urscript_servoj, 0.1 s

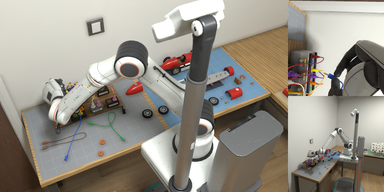R joints -52 36 103 105 -68 -86, 627 334 192, 49 -66 -56, 85 52 13, 0, tips 24 54 155, 26 79 157, 9 64 89, -15 61 79, -32 60 72. Torso joints 579. Base. Camera -463 567 1269, 58 -36 -73, -54 -84 -1
servoj([-0.9043, 0.6370, 1.8061, 1.8248, -1.1849, -1.5068])
rq_move(255)
set_thumb([0.024, 0.054, 0.155])
set_index([0.026, 0.079, 0.157])
set_middle([0.009, 0.064, 0.089])
set_ring([-0.015, 0.061, 0.079])
set_little([-0.032, 0.060, 0.072])
set_torso([0.579])
set_base([0.000, 0.000, 0.0000])

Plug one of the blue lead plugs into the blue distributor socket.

servoj([-0.8963, 0.7404, 1.8157, 1.6740, -1.2020, -1.5639])
set_thumb([0.026, 0.063, 0.150])
set_index([0.028, 0.070, 0.152])
set_middle([0.009, 0.064, 0.090])
set_ring([-0.015, 0.061, 0.080])
set_little([-0.031, 0.060, 0.073])
